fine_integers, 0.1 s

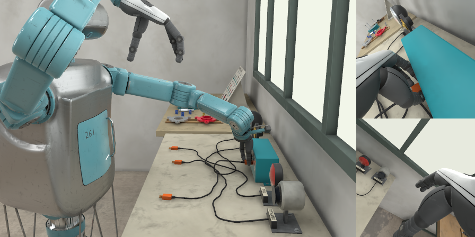R 378 -158 477, 0 0 -100, 100 0 0, 96, tips 15 -12 123, 21 106 124, 4 106 125. L 590 335 55, 17 5 -98, 16 -99 -2, 24, tips 12 -28 123, 21 -66 125, -2 -67 125. Base. Camera 616 -950 533, -22 95 -24, 97 22 -2
37830,-15820,47747,-22234,-22193,-16,9600,1503,-1200,12308,2122,10562,12426,404,10631,12533,58968,33452,5492,-30819,-2441,-2655,2382,1151,-2787,12341,2086,-6633,12540,-167,-6704,12484,0,0,0

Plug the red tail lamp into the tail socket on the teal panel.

37808,-15811,47776,-22234,-22193,-17,9600,1500,-1198,12309,2123,10560,12426,403,10630,12534,58985,33465,5510,-30817,-2444,-2662,2804,1451,-2586,12441,2086,-6833,12540,233,-6804,12484,-2,-5,-2
